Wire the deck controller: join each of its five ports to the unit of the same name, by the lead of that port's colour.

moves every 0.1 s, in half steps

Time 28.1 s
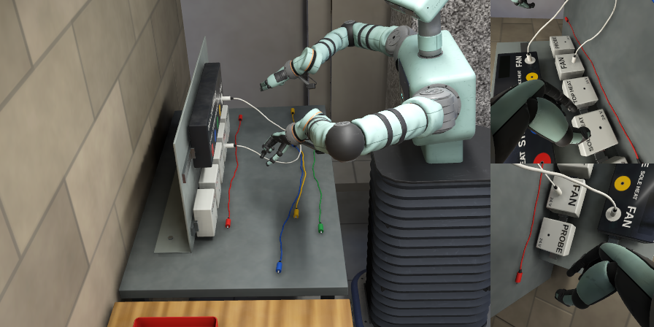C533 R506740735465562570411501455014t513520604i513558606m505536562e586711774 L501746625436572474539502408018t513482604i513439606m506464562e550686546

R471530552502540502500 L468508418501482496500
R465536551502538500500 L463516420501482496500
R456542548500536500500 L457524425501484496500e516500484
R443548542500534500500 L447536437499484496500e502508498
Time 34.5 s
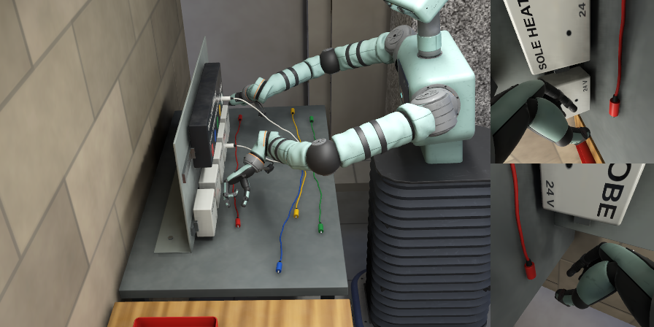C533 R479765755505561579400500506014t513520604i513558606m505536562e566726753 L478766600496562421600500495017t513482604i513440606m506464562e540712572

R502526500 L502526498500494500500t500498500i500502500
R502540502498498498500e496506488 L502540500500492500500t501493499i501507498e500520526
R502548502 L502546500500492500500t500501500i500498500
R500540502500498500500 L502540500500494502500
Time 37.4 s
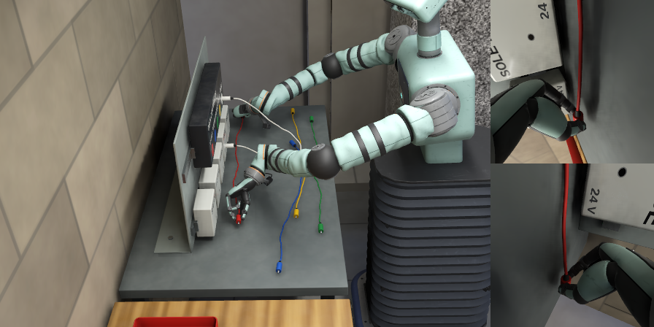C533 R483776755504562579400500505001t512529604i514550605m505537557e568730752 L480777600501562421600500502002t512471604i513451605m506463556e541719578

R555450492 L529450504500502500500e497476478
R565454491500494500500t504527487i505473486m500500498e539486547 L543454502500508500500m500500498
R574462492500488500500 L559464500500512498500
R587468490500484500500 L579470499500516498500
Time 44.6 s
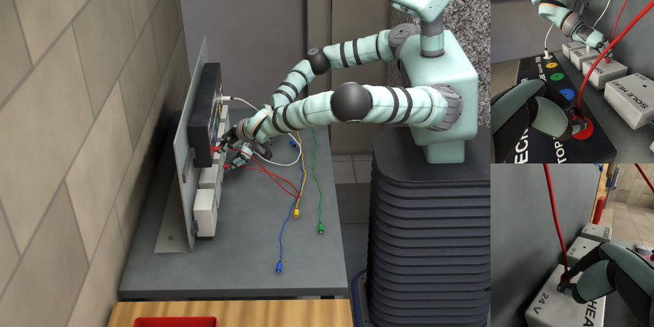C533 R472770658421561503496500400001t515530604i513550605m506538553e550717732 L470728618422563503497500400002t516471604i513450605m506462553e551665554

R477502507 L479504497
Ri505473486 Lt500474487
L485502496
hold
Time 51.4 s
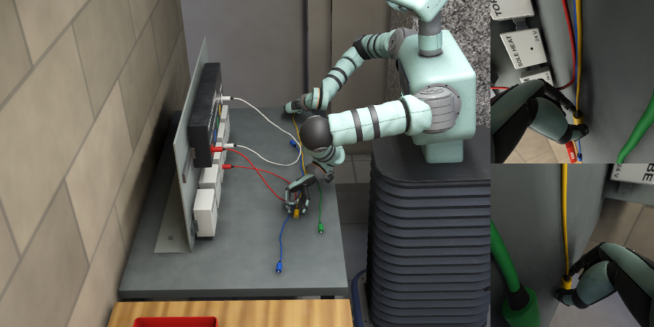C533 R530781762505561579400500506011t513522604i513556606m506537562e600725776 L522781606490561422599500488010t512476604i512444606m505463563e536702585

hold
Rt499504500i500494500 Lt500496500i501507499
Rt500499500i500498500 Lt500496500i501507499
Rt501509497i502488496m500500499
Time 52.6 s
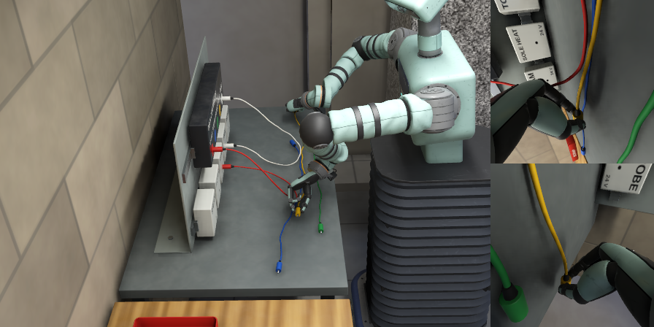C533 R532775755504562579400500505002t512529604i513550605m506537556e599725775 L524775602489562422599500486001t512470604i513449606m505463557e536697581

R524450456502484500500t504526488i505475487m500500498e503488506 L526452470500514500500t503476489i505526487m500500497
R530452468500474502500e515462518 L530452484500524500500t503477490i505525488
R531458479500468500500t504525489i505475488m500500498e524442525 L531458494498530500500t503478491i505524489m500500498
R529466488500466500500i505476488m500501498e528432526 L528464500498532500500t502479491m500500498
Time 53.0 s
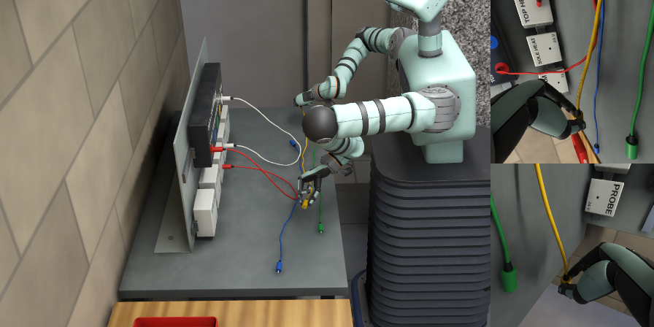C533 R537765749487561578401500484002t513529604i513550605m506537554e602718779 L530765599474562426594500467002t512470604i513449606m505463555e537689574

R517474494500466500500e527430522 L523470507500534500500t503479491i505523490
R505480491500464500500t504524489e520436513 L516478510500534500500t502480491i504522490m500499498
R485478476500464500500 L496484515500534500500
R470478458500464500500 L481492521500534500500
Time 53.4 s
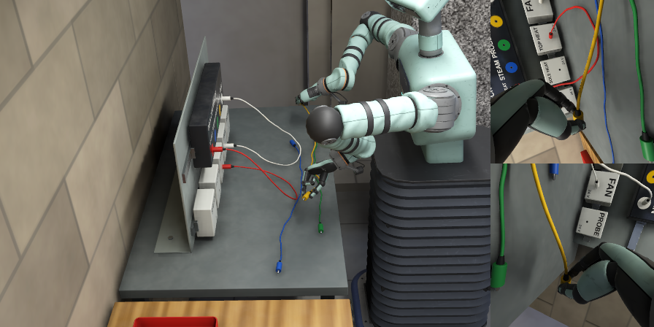C533 R535761745467561572409500458002t513529604i513550605m506538553e606705782 L530761602456562435583500444002t512470604i514449606m505462553e539687568

R462470441500464500500 L473490524500534500500t503478491i504524489
R458464429500464500500 L473486524500534500500t504476490i504526488
R461458421500464500500 L475484522500532502500t504476489
R464454416500466500500 L476482519502532500500e515466480
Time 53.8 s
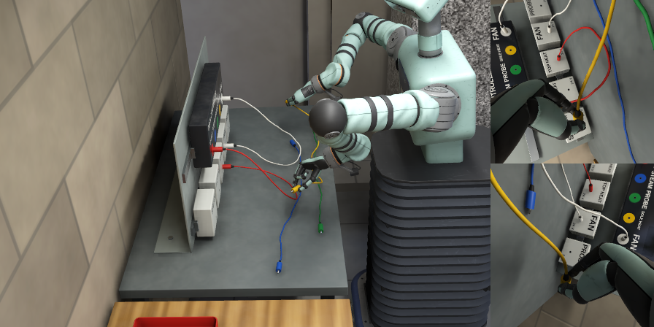C533 R526753729449561561424501435002t513529604i513550605m506538553e600705781 L523759608441562448566500425002t512470604i513449606m505462553e541680565

R470452415500466500500 L480478519502532500500t504476490i505525489e519470465
R476450414500466500500 L482476517500534500500t504478490i505524489e523474462
R484448411498464500500 L484474516500534500500t504479491i505523490e525474462
R488448413498464500500 L484474518502534500500t503480492i504521491e528480458
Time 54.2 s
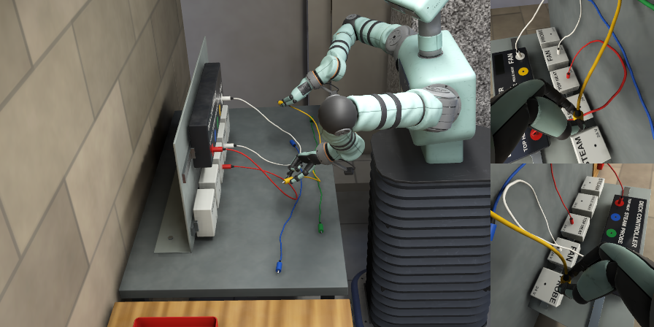C533 R520743709435561545443501418002t513529604i513550605m506538553e590705777 L519754613430562464545500411002t513470604i513449606m505462553e546674558

R490448417500464500500 L479480521502534500500t503481493i504520492e525486464
R490450417500464500500 L469488522502534502500e520494469
R475458423498466500500 L463496521500532502500t502482493i503519492e513500476
R460464431498468500500 L458500520500530500500t502482493e508500485
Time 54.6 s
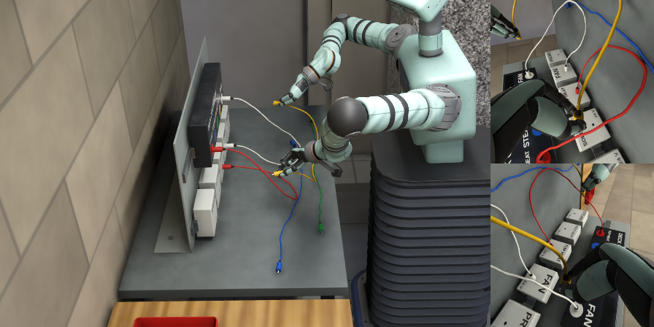C533 R515733691426562527466501406002t513529604i513550605m506538553e579702772 L511753618423561483522500402003t513471604i513449606m505462553e550672551

R454470442498472500500 L454506518502526500500t502483494i503518493e500502498
R451478452500476500500 L454514516502524500500
R444482463500480502500 L451520513500520500500t502482493
R442486472498482502500 L447528509500516500500
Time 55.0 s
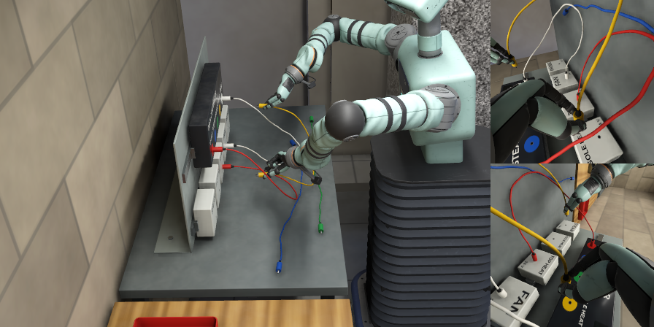C533 R503729681422561514483501401002t513529604i513550605m506538553e570700765 L499757622421561496505500400003t513471604i513449606m505462553e549674551

R443492480498486500500 L445536508500512500500
R444494488500490500500 L444538506500510500500
R442496492500490500500 L444538506502510500500i504520492
R444496492500490500500 L446536505502508500500
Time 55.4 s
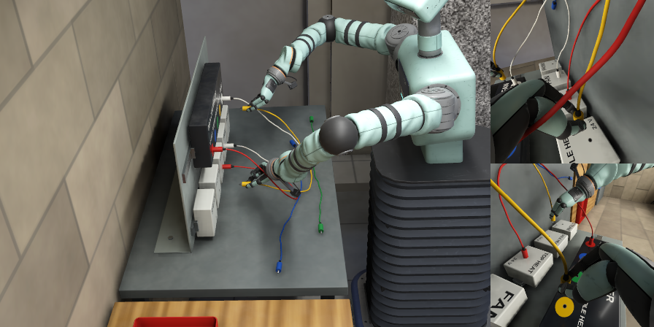C533 R489729678422562506492500400002t513529604i513550605m506538553e564698760 L486766624421562503497501400003t513471604i513449606m505462553e546685553

R456496492500494502500 L458530504500506500500e489548512
R471496494500496502500 L472520502500504500500e493536509
R488496498 L488508502e497524505
Le498512502
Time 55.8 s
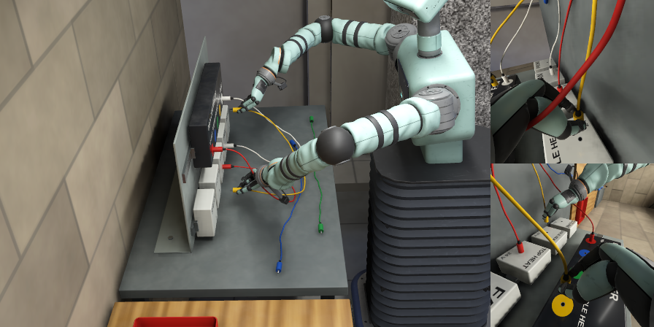C533 R483729676421561504495501400002t514529604i513550605m506538553e561697757 L481770624422562505494500400003t513471604i513449606m505462553e545692554

hold
hold
hold
Rt502524489i505477489
R504498501 L502496502
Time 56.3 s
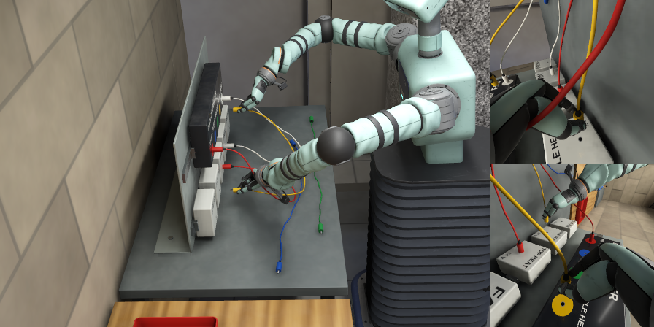C533 R484729677421561504495500400002t513529604i513550605m506538553e561697757 L481770624422562505495501400003t513471604i513449606m505462553e545693554

R504500501 L503496504
hold
hold
hold
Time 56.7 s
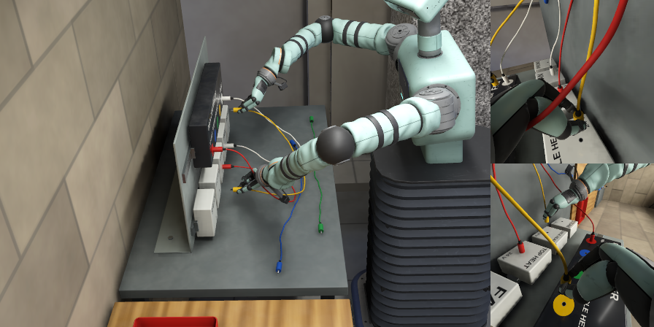C533 R484729677421561504495500400002t513529604i513550605m506538553e561698757 L481770625422562505495501400003t513471604i513449606m505462553e545693555

R492494501500500498500 L492496501500502500500
R480494503 L480496501500504498500
R476496503 L476496501500504498500
R478496503500500498500 L478496501
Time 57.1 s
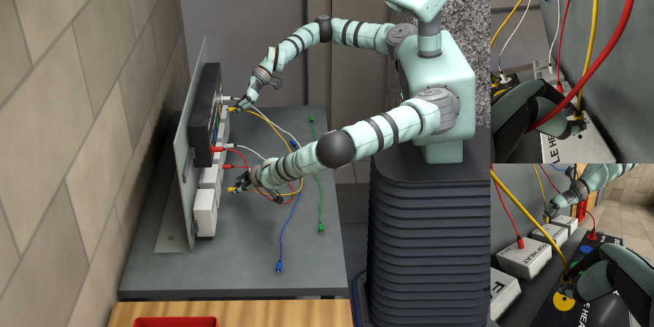C533 R479729677422562504495500400002t513529604i513550605m506538553e560696755 L476770625422563506492500400003t513471604i513449606m505462553e545695554

R480494501 L480494501500502500500
R484496500 L484496500
R490498501 L488496500
R492496501e495494493 L492496501
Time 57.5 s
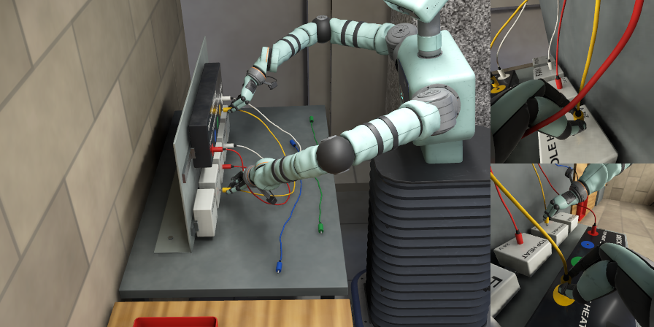C533 R475729678422563504495500400002t513529604i513550605m506538553e558696753 L472770625423563507491500400003t513471604i513449606m505462553e545699555

R492496501 L492496501
R494496501 L492496501
R492500501 L492496501
R488500502 L488498500
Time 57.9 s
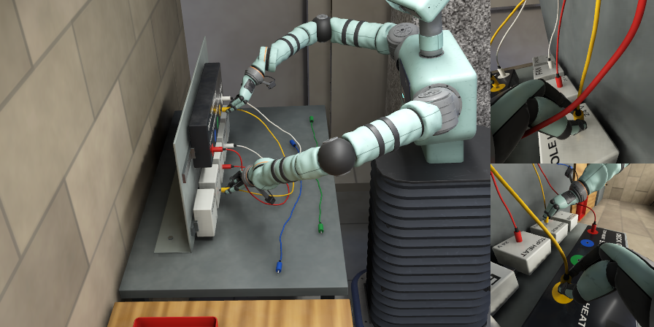C533 R474728678422563504495500400002t514529604i513550605m506538553e557695752 L471770625423563507491500400003t514471604i513450606m505462553e545701555

Lt501481493
hold
R492502503 Li503521491
hold
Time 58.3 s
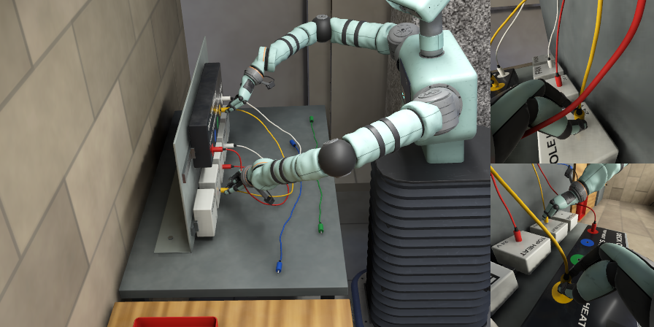C533 R474728677422563504495500400002t514529604i513550605m506538553e557695752 L471770625423563507491500400003t514471604i516450606m505462553e545702555

hold
hold
Ri505476488
L497498505
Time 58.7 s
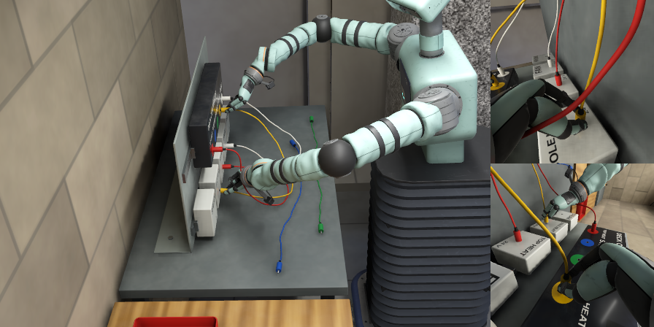C533 R474728677422563504495500400002t514529604i513550605m506538553e557695752 L471770624422563507492500400003t514471604i518450606m505462553e545702555

R493502505 L495496507
R491502505 L493492507
R487502506t501525489i505475488 L489494506
R485504506 L486498504
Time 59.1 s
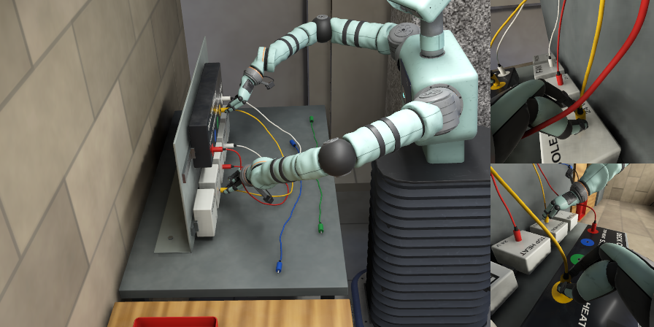C533 R473728677422563504495500400002t515529604i513550605m506538553e557695751 L470769625423563507492500400003t515471605i518450606m505462553e545702556

R481504509t500526488i505474487 L482498504i498519492
R477504509 L478500505
hold
Rt502526488i505473486
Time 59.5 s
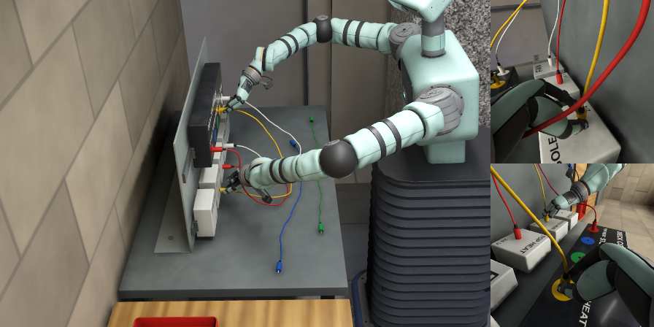C533 R472728678422563504495500400002t515529604i514550605m506538553e556695751 L469769625423563507491501400003t516471605i521451606m505462553e545703556

hold
R487504506
hold
hold
hold
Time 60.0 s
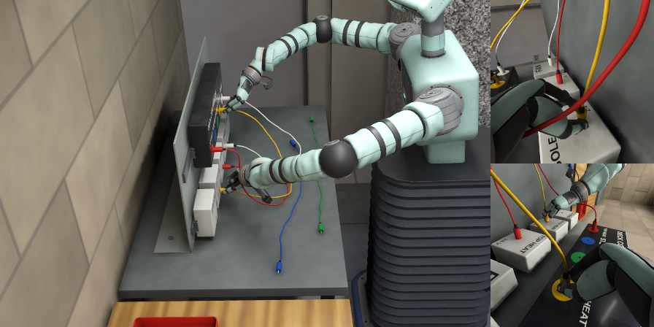C533 R472728678422563504495500400002t515529604i514550605m506538553e556695750 L469769625423563507491501400003t516471605i521451606m505462553e545704556

L485496506
L485492508
hold
hold
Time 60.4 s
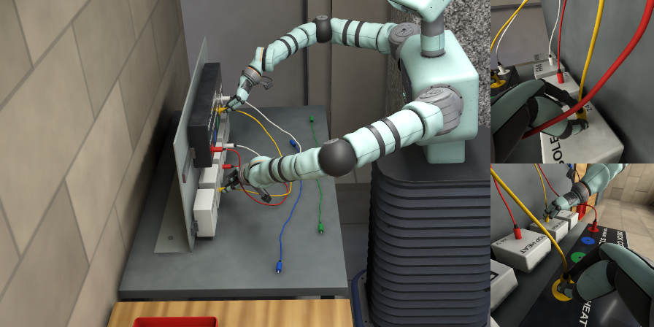C533 R472728678422563504495500400002t515529604i514550605m506538553e556695751 L469769625423563507492500400003t516471605i521450606m505462553e544703556

L487498506
hold
hold
R491502505t501520492i504479491 L490498503t499482493i496518492
R494500503t500507498i501493498 L494498503500500500500t498487495i495513494m500501502
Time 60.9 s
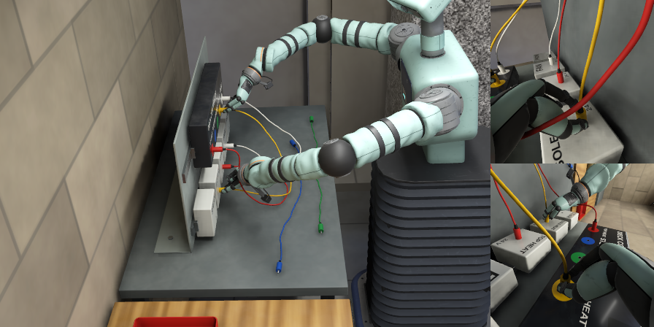C533 R472728678422563504495500400002t515529604i513550605m506538553e556695751 L469769625423563507492501400003t516471605i522451606m505462553e544703556

R498498502500500500500t500499500i500501500 L498498502t497498499i493503498m500502506
R500496500t500499500 L502496502t497505500i493495499m500501506
R502496500t500498500i500502500 Lt498506500i497493500m500501507
Rt500498500i500502500 Lt498506500i498493500m500500505
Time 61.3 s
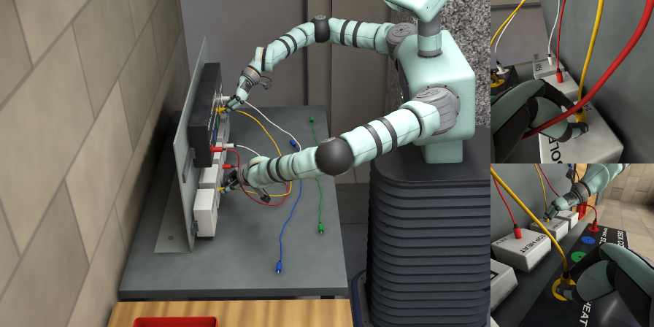C533 R472728678422563504495500400006t515527604i513553605m506538553e556695751 L468769625423563507492500400009t513476604i514445605m505464560e544701556

Rt499496500i500504500m500500501 L506494499i498496500
Rt499496500i500504500m500501503 Lt500501500i499499500
Rt498497500m500498506
Rm500498506
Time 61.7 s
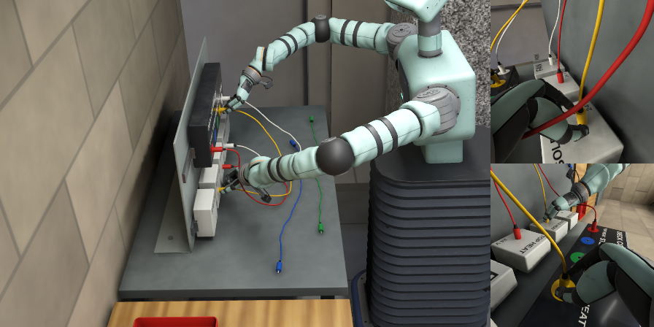C533 R472728678422563504495500400011t514523604i513557605m506537557e557695751 L469769625423563507492501400012t513478604i513443605m505464562e544701555

Rm499500505
R504498499m499500504 L504496501
hold
Rm500499502 L504496501
hold
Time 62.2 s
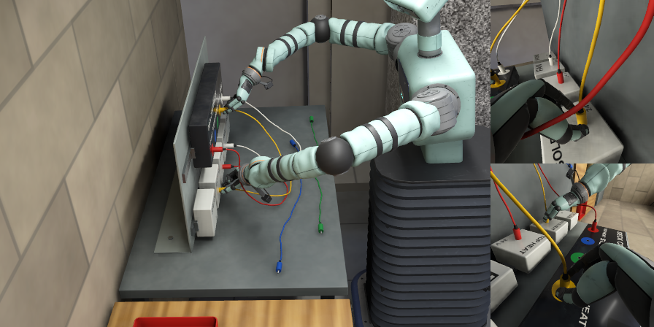C533 R472728677422563504495500400011t513523604i513557606m505536562e557695751 L469769625423563507492501400012t513478604i513443605m505464562e544701555

Rm500500501
Lt500501500i500499500m500500501
Lt500508501i500491501m499499510
Lt500519502i501480502m499489529
Lt500528500i504473500m498463541
Lt500526497i506479498m500451533
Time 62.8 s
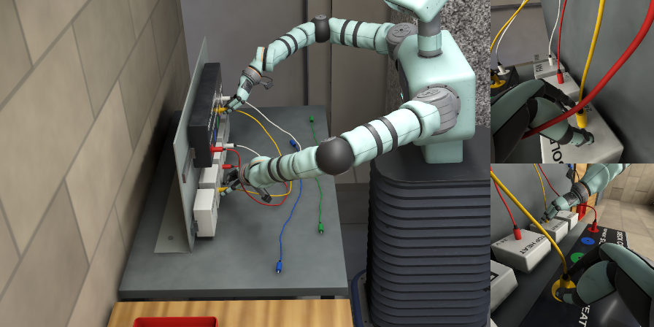C533 R472728677422563504495500400011t513523604i513557606m505536562e557695751 L469769625423563507492501400041t513494607i514425607m504456589e544701556

Lt500517497i505486497m501461516
Li504493498m502476502
Lm501488499
hold
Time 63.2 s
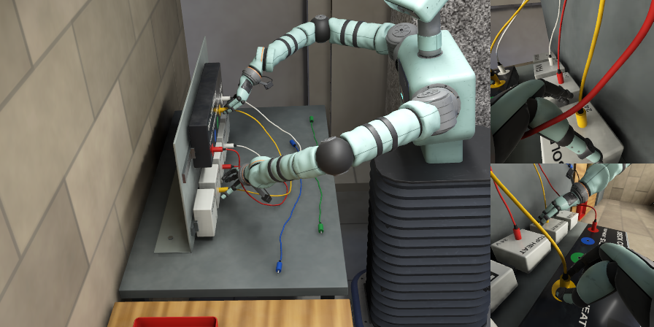C533 R472728677422563504495500400011t513523604i513557606m505536562e557695751 L469769625423563507492501400081t513510603i519412605m505414605e544701556

hold
L506496501500500502500t500495501i500505501m500506500
L508496501t500491501i500505501m500506500
L508498501501500504500i500505500m500506500
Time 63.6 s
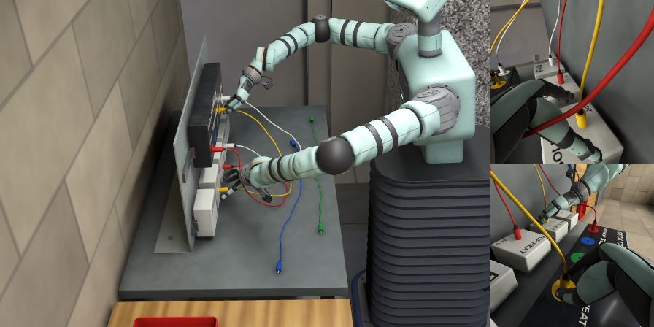C533 R472728677422563504495500400011t513523604i513557606m505536562e557695751 L470769625422563507492501400078t513506604i520417606m505415605e545700555

L508498501t500494500i500501499m500506500
L508496501501500504500t500495500i501498498m500506500
L508496501501498504500t500494500i501497498m500506500
L508498499t500494500i501497498m500506500
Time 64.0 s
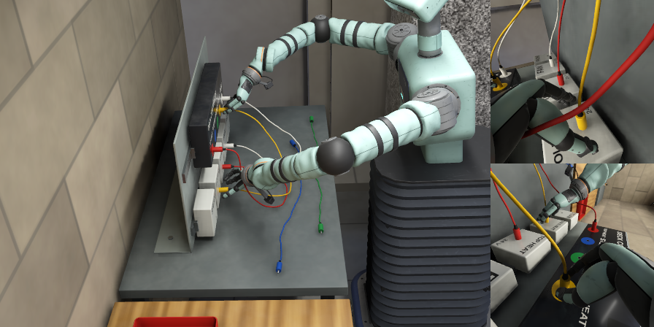C533 R472728677422563504495500400011t513523604i513557606m505536562e557695751 L471769625420560507492501400065t513499604i520421607m505421605e545700555

L508498501498500502500t500494500i500497498m500505500
L508498501499500504500t500494500i500492498m500505500e495496507
L508498501501498504500t500495500m500505500e497496505
L508496501501498504500t500495500m500505500e498498502
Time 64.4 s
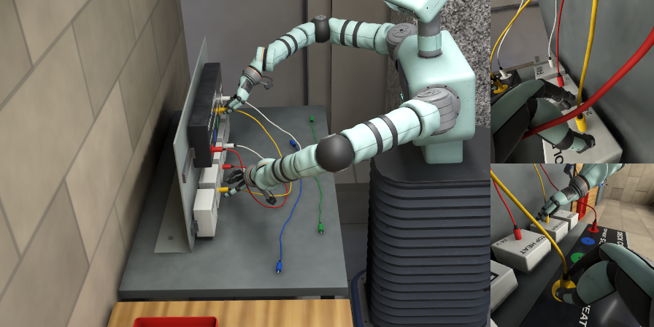C533 R472728677422563504495500400011t513523604i513557606m505536562e557695751 L472769625419559506493500400058t513492604i520416606m505427605e544698555

L508496499t500495500m500505500e500498502
L508498499501500504500t500496500m500505500
L510498501501500504500t500496500m500505500
L510498501t500497500m500505500
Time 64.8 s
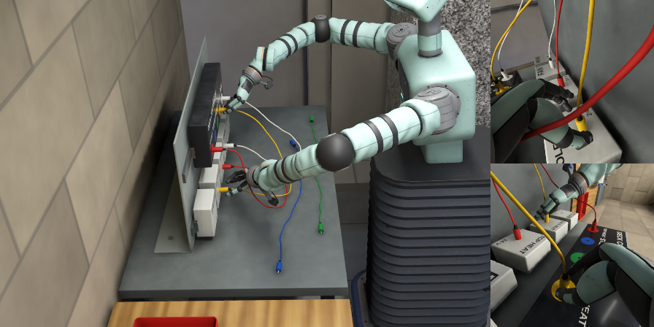C533 R472728677422563504495500400011t513523604i513557606m505536562e557695751 L473769625418556506493500400052t513488604i520413605m505433605e545698555

L508498501501498504500t500497500m500504500
L506498501t500497500m500504500
L506498501499500504500m500504500
L508496499499500504500t500497500m500504500
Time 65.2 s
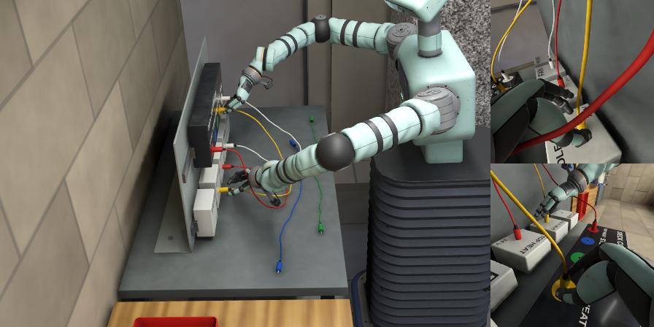C533 R472728678422563504495500400011t513523604i513557606m505536562e557695751 L474769625416554505494500400046t513484604i520413605m505438605e544697555

L508496499m500504500
L506496501t500498500m500504500
Lt500498500m500504500
L502498500500500502500t500498500m500504500
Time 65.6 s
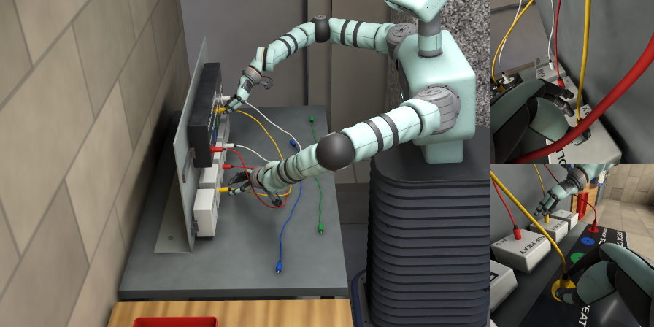C533 R472728677422563504495500400011t513523604i513557606m505536562e557695751 L475769625416554505494500400042t513482604i520413605m505443605e545697555

Lt500497500m500504500
L502496500m500504500
Lt500497500m500504500
Lm500504500
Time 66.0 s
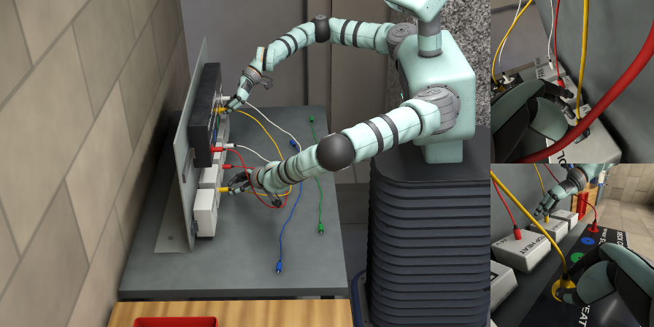C533 R472728677422563504495500400011t513523604i513557606m505536562e557695751 L475769625415553505494500400037t513480604i520413605m505448605e545698555

Lt500497500m500504500
Lm500504500
Lt500497500m500504500
Lt500497500m500504500
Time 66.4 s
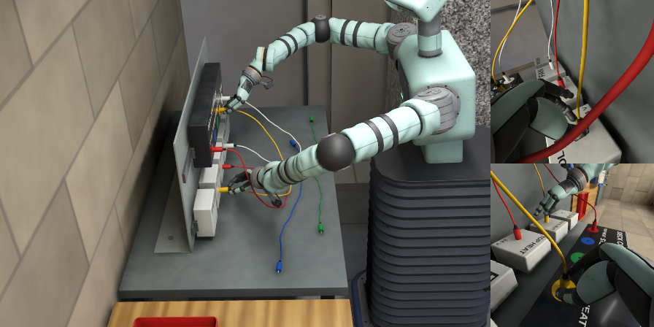C533 R472728678422563504495500400011t513523604i513557606m505536562e557695751 L475769625415553505494500400032t513477604i520413605m505452605e545698555

Lm501500500
Lt499498500
Lt499498500
Lt500497500m500499500
Lt500497500
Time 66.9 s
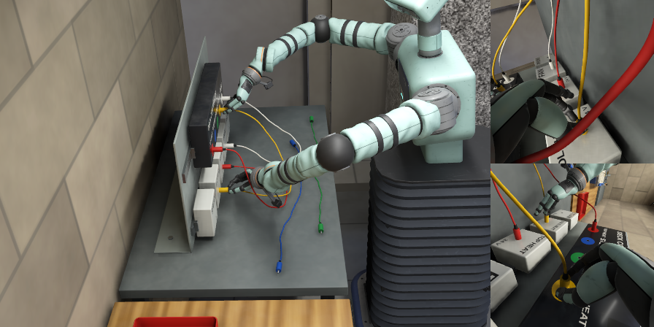C533 R472728677422563504495500400011t513523604i513557606m505536562e557695751 L475769625415553505494500400028t513473604i520413605m506452605e545698555

Lt500497500
Lt500499499i500502500m500501499
Lt500499500m500499500
Lt500499500i500507500m500499500
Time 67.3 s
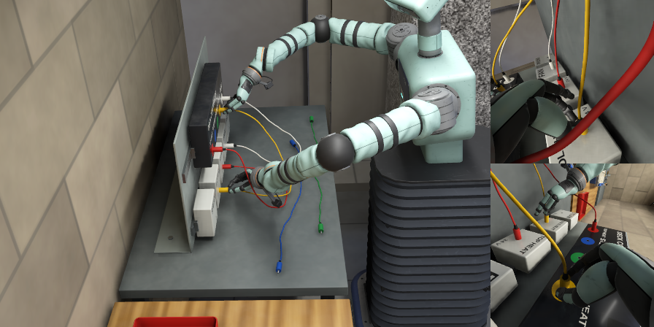C533 R472728677422563504495500400011t513523604i513557606m505536562e557695751 L475769625415553505494500400025t513471604i520415605m506452605e545698555

Li500511500
Li500512500
Li500511500
Li500512500
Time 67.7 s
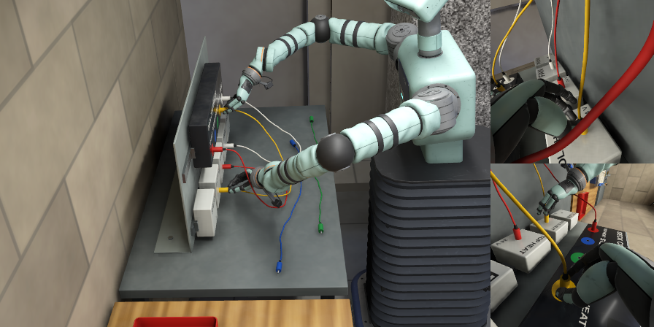C533 R472728677422563504495500400011t513523604i513557606m505536562e557695751 L475769625415553505494500400018t513471604i520429605m506451605e545698555

Li500512500
Li500512500
Li500512500
Li500513500
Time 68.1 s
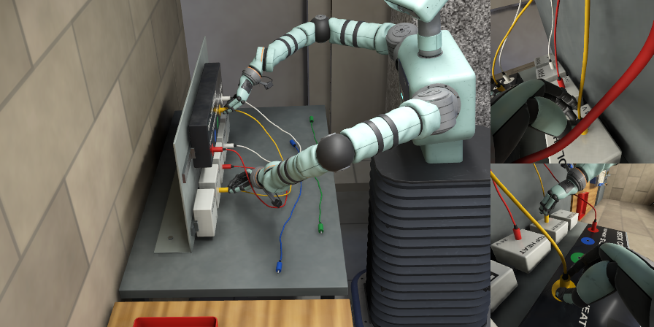C533 R472728677422563504495500400011t513523604i513557606m505536562e557695751 L475769625415553505494500400011t513470604i520443606m506451605e545698555

Lt500497499i500501499m500502499
Lt501491497i500501498m499504498
Lt501485495i499501498m499508497
hold
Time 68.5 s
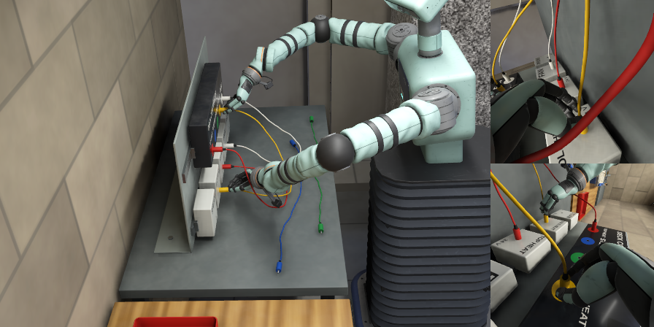C533 R472728677422563504495500400011t513523604i513557606m505536562e557695751 L475769625415553505494500400000t513463602i520447604m505456603e545698555

Lt500493498i500501500m500504499
Lt500499500i500498501m500500501
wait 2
Lt499507502i501504501m501495502
Lt499508502i501505501
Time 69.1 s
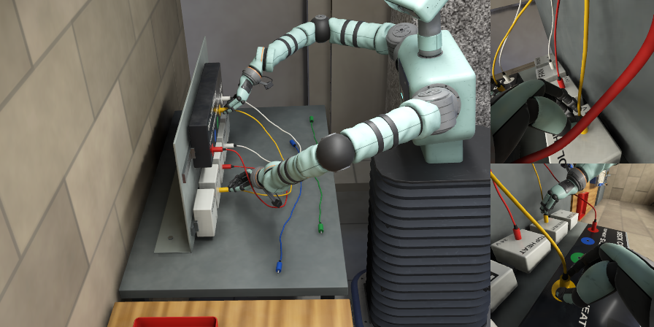C533 R472728677422563504495500400011t513523604i513557606m505536562e557695751 L475769625415553505494500400002t513466604i520447605m505455604e545698555

Lt499509502
Lt500504501m500496501
Lt500501500
Lt500498500m500499500
hold
